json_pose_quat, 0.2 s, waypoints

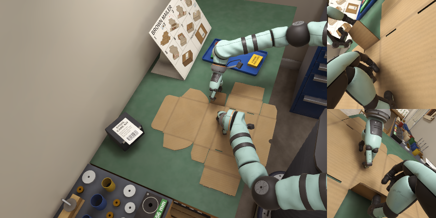R 554 -121 51, -12 10 -99, 18 98 8, 16, tips 14 19 91, 14 59 91, 6 36 62. L 498 -10 1, 11 9 -99, -56 83 2, 28, tips 13 -12 91, 13 -67 91, 5 -37 62. Base. Camera 358 588 996, 34 -49 -81, -90 -41 -13
{"right": {"position": [0.554, -0.121, 0.051], "rotation": [0.063, -0.086, -0.993, -0.046], "gripper": 0.016, "thumb": [0.014, 0.019, 0.091], "index": [0.014, 0.059, 0.091], "middle": [0.006, 0.036, 0.062]}, "left": {"position": [0.498, -0.010, 0.001], "rotation": [0.066, -0.291, 0.954, 0.029], "gripper": 0.028, "thumb": [0.013, -0.012, 0.091], "index": [0.013, -0.067, 0.091], "middle": [0.005, -0.037, 0.062]}, "base": [0.000, 0.000, 0.000]}

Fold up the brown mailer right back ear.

{"right": {"position": [0.556, -0.122, 0.049], "rotation": [0.064, -0.086, -0.993, -0.047], "gripper": 0.011, "thumb": [0.015, 0.024, 0.091], "index": [0.014, 0.055, 0.091]}, "left": {"position": [0.500, -0.011, 0.000], "rotation": [0.065, -0.291, 0.954, 0.029], "gripper": 0.035, "index": [0.012, -0.081, 0.095]}}
